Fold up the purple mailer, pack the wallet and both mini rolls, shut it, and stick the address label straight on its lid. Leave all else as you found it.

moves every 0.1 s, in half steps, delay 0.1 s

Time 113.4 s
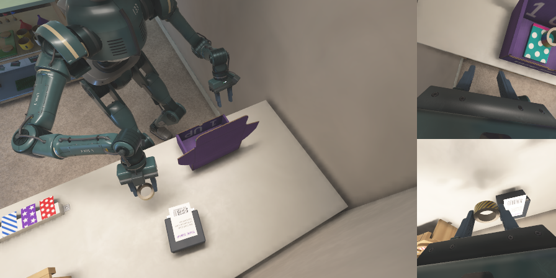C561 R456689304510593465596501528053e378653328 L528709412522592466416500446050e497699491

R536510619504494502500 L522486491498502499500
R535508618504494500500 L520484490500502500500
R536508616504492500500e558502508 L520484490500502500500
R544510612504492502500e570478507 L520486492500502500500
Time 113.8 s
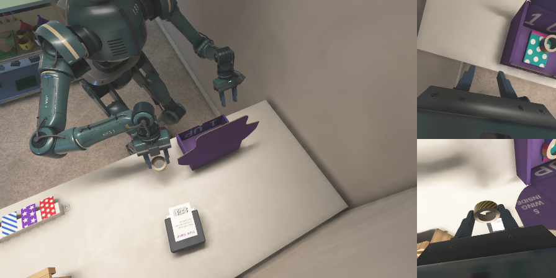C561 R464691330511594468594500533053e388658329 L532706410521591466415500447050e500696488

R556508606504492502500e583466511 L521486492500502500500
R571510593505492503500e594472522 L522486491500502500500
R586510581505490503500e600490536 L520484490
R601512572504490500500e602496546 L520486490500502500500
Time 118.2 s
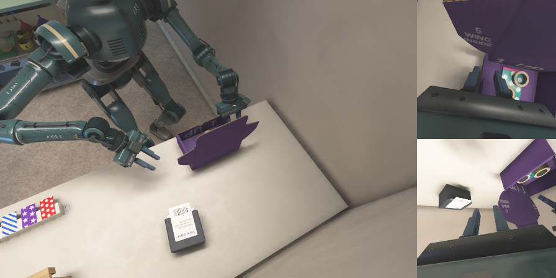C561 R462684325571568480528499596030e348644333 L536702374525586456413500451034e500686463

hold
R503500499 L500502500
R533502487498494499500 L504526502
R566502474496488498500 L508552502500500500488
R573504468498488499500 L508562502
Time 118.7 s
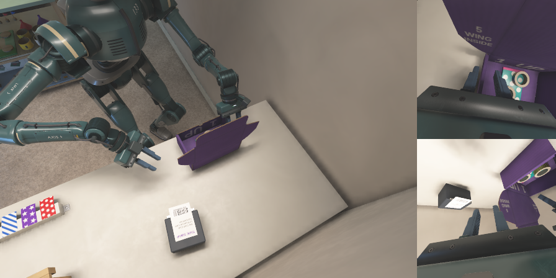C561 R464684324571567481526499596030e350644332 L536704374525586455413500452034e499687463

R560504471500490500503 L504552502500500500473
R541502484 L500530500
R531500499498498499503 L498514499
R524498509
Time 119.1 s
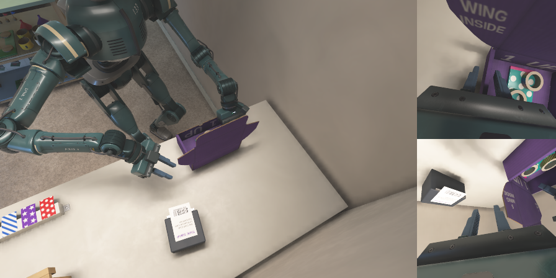C561 R477685318573567486519500598033e362648329 L537715374525586455413500452031e497690465

R520500514500500500504
R509500522500498500500
R501502531500492500505
R498502537500488500500 L500500500
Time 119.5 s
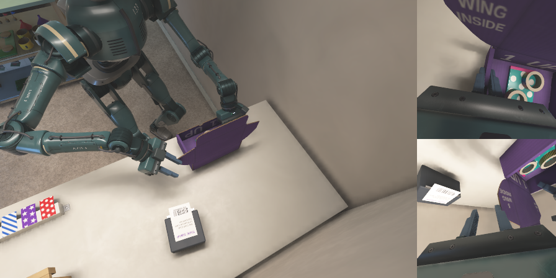C561 R481685321573567486518500598037e366649328 L537715374525586455413500451009e497691466

R503504541500482500508
R514504544501476498500
R524506547501470498503
R529506542500470500500e529502496
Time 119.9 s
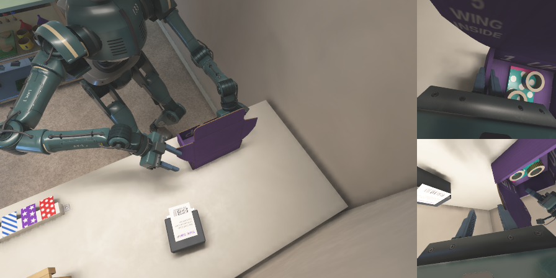C561 R481685328574567495506500600050e366649328 L538715375526586456413501451009e497691466

R530504534502474501504e533502496
R531502528502478501500e533500496
R530502525500478500500e532506498
R535502528498472499500e540510499
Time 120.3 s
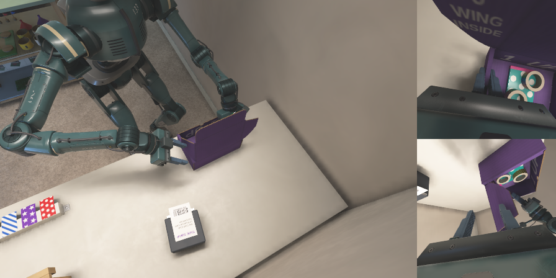C561 R487686336573567510487500599055e372650327 L538715375526586456413501451009e497691466

R542502529496468498496
R537500524495470497500
R530500516495476496496
R523500511493480497500
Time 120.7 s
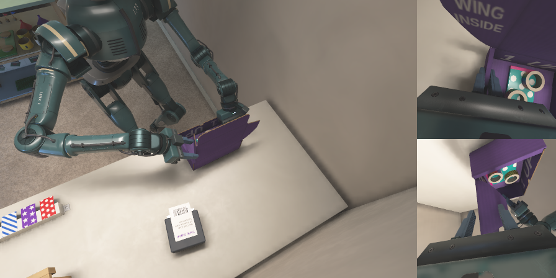C561 R495686341570567524466502594051e381652327 L538715375525586456413501451009e497691466

R523500513493482497485
R518500513493486497500
R510502511493490497481
R504502506495494497500
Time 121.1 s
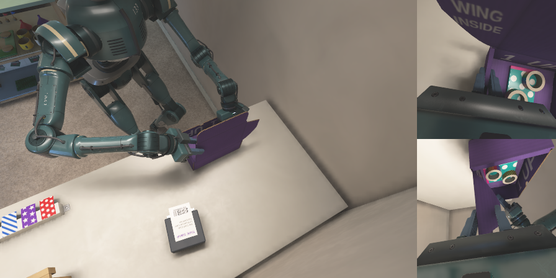C561 R499686343569567530454508588034e387653328 L537715375525586456413500451009e497691466

hold
hold
R501500498500502500490
R501500498500500500490
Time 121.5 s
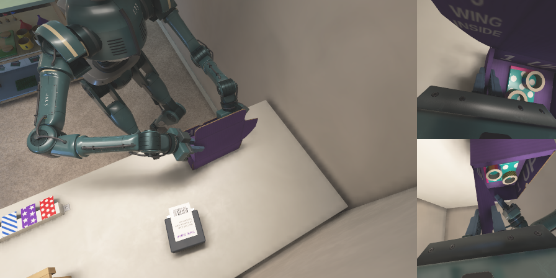C561 R499686344568566530452510587022e387654328 L537715374525586455413500451009e497691466

R502500501500500500493
R502500501500500500493
hold
hold
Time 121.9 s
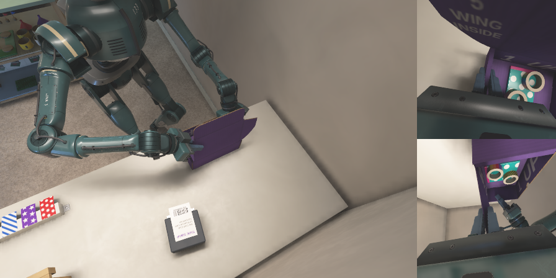C561 R500686344568567530452511587007e388654328 L537715374525586455412500452009e497691466

hold
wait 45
L503500499498500499515
L504492502498500499514
L499458515500502500500
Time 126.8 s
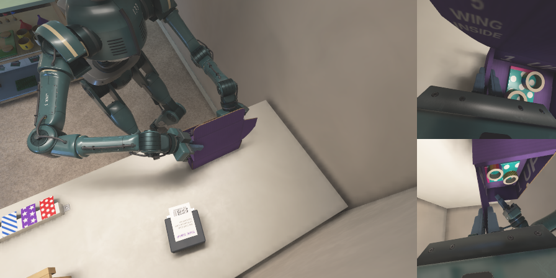C561 R500686344568567530452511587007e388654328 L537715374525586455412500452013e497691466

L497422530499508502494
L509420542495526502500
L527442550488544501494
R500500500 L540458550485552499500
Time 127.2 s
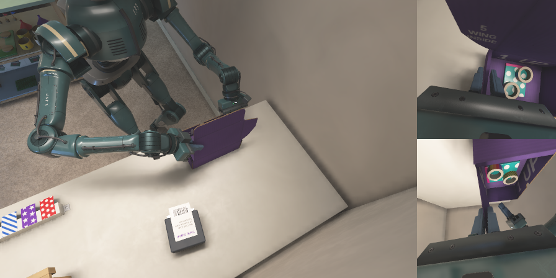C561 R500686344568566530452510587007e388654328 L538703380520585451408499460016e501688469

L545464541482554500497
L551466520474550499500
L557462501465544499495
L563456479459538498500
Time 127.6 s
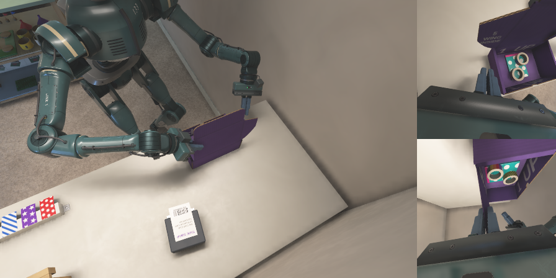C561 R500686344568566530452510587007e388654328 L547695388499577436400496497004e508684478

L561456460459532498500
L548466436470520497500
L533478416486510498500
L501490423
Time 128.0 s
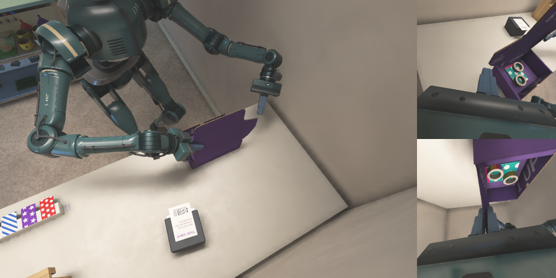C561 R500686344568567530452510587007e388654328 L559686380483558420402499520000e512673470

L469498448
L454504485
L450504516
L446508534
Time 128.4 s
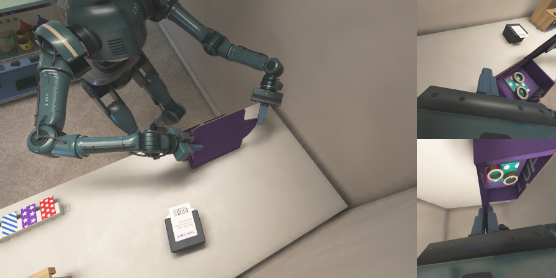C561 R499687344568567530452510587007e388654328 L556685369482556419402500522000e511670462

L438508533499502502500
L435508520
L439506513
L447504499
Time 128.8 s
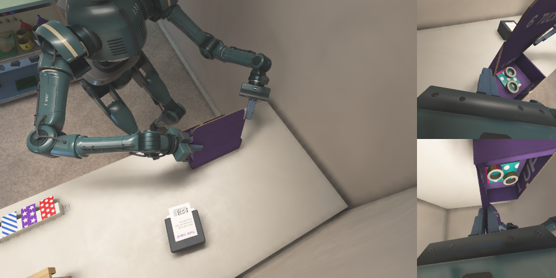C561 R499687344568567530452510587007e387654328 L545686376482556419402500522000e507683471

L458504491
L475502488
hold
L496502498
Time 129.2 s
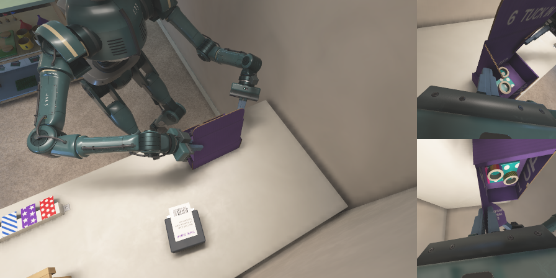C561 R499687344568567530452510587007e388654328 L536686375482556419402500522000e504687473

hold
hold
hold
R498502510486502491500 L496510514
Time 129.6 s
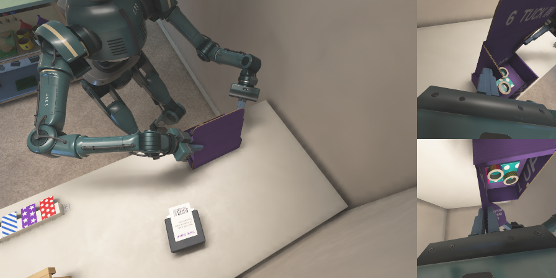C561 R499687344568567530452510587007e388654328 L536686375482556419402500522000e504687473

R491504520472502484500 L492518525
R486506524467500480500 L489520528
R487508523467500480500 L489522523
R490512522467500482500 L489526519
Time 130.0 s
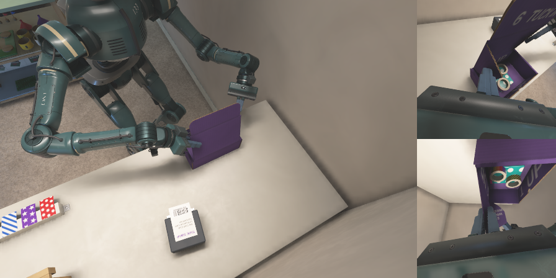C561 R498687347574564519454528584007e383653328 L535689379482556419402500522000e503690476

R490512522467500482500 L489526519
R491514520467500482500 L490526517
R491516518468500483500 L497522521
R491516518469500481500e488528507 L519498544501496503500
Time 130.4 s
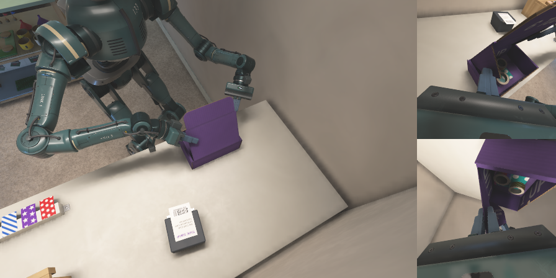C561 R495690352582557504459554574007e379656328 L532695383481556419402500522000e500694481

R492516516471500482500 L539468567506492507500
R493516514472500484500 L529444556509484513500
R495516511476500486500 L504434529513476519500
R497510505485500490500 L489432510516472523500
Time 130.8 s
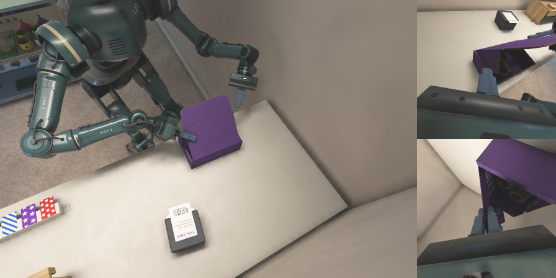C561 R493693356588546493466573560008e376663330 L537689394484558420401494516000e503693487

L485430504515472525500
L478432500515472525500
L467436495516474523500
L438454477514480518500
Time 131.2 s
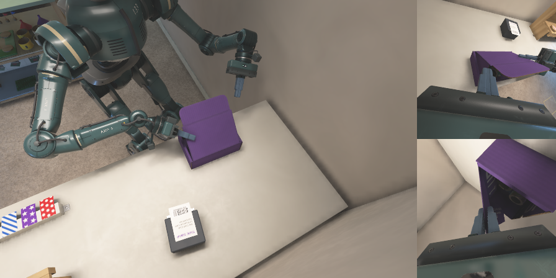C561 R493694357590542491469578555007e376666331 L534675395490564424403477494000e507688484

L409476459511486514500
L393494449507494508500e475510446
L390504448505498504500
L388510447505500504500
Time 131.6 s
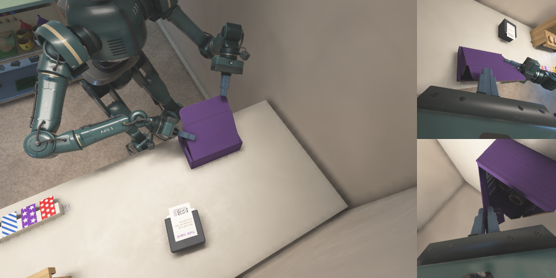C561 R493694357590543491469578555007e376666331 L517668388491569428407468481000e506686474

L392510447505500504500
L411508455
L437504470502500501500
L466502484
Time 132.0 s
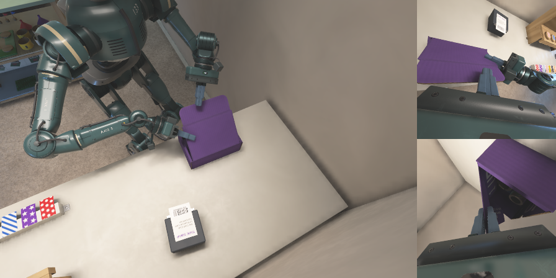C561 R493694357590543491469578555007e376666331 L495670377490571430408467479000e499688464

hold
hold
hold
hold
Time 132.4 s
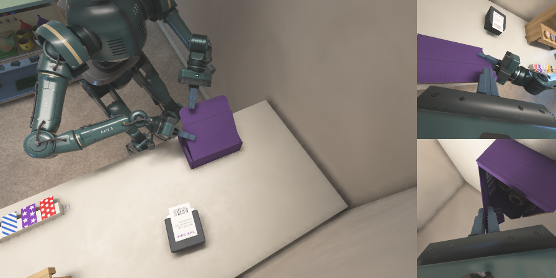C561 R493694357590543490469578555007e376666331 L491670375490571431408467479000e498688462

hold
hold
L502500501
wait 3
L496518514500508500500
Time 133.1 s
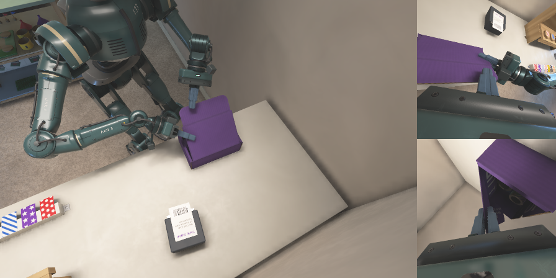C561 R493694357590543490469578555007e376666331 L491670375490571431408467479000e498688462

L490536526500514500500
L487542527496512498500
L486540520495506497500
L490544513493500497500
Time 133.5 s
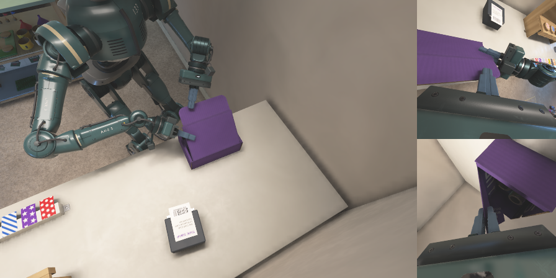C561 R493694357590543491469578555007e376666331 L489676379485570430407467486000e497693468

R502498496500502500500 L495546506493500497500
L500548500492500494500
R503496499 L503548493490500493500
L505550489489500495500
